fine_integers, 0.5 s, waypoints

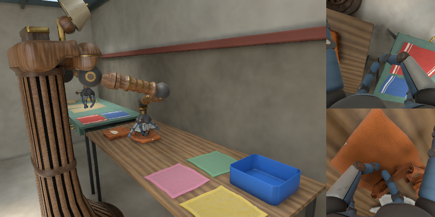R 605 37 42, 0 0 -100, 6 100 0, 12, tips 0 -16 179, 146 0 157, 0 16 179, -146 0 157. L 383 639 239, 0 0 -100, -83 56 0, 16, tips 0 18 179, 146 0 157, 0 -18 179, -146 0 158. Base. Camera -379 -1419 649, 62 75 -22, 77 -64 -4
60479,3711,4217,-925,-31384,-25,1170,0,-1569,17888,14587,-8,15737,20,1562,17873,-14601,2,15748,38271,63903,23880,-14805,27693,-72,1588,0,1770,17880,14643,0,15720,0,-1778,17886,-14601,0,15754,0,0,0

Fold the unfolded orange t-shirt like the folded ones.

60479,3710,2756,-929,-31394,-19,1241,0,-1622,17872,14595,-8,15728,20,1599,17892,-14609,2,15739,38268,63903,23880,-14804,27693,-71,1582,0,1794,17892,14648,0,15742,1,-1765,17919,-14612,0,15726,0,0,0
